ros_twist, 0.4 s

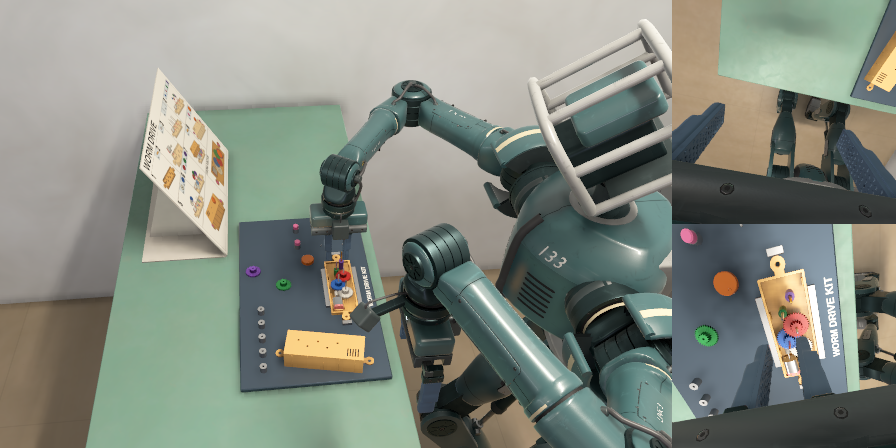R 409 -249 105, 0 0 -100, -100 0 0, 25. L 359 208 327, 0 0 -100, 0 -100 0, 110. Base. Camera 544 720 1047, -10 -74 -66, -99 11 2

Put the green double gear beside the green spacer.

right_twist: {linear: {x: 0.204, y: -0.007, z: -0.004}, angular: {x: -0.02, y: 0.00, z: 0.00}}
right_gripper: {position: 0.040}
left_twist: {linear: {x: 0.000, y: 0.000, z: 0.000}, angular: {x: 0.00, y: 0.00, z: 0.00}}
left_gripper: {position: 0.110}
cmd_vel: {linear: {x: 0.000, y: 0.000}, angular: {z: 0.000}}
